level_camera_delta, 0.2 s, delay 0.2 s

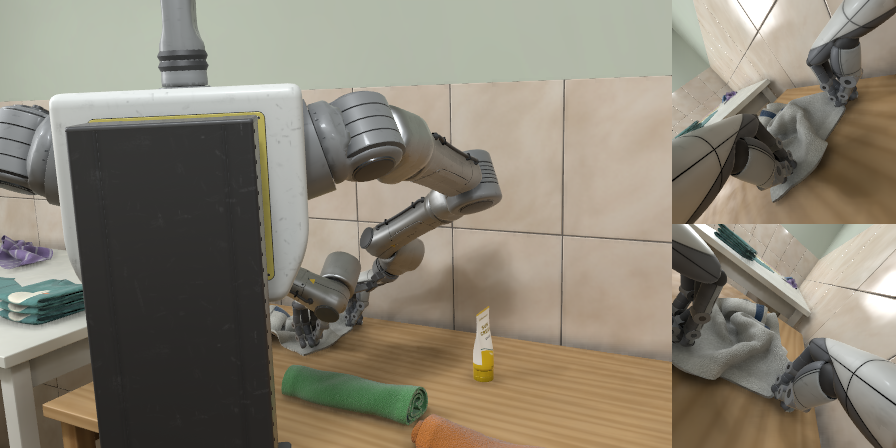R 15 571 1715, -13 98 11, -75 -17 63, 0, tips 19 52 133, 26 57 136, 6 42 130, -11 51 131. L -76 571 1582, -10 99 14, 55 17 -82, 0, tips 19 -52 132, 27 -57 137, 6 -44 130, -11 -51 132. Base. Camera 592, -1 19 98, 100 5 0

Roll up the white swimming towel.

R501487500500500500500t505537477i492474487m499498499r500500500 L500486500t504467479i492527486m499501499r500499500 B500500500
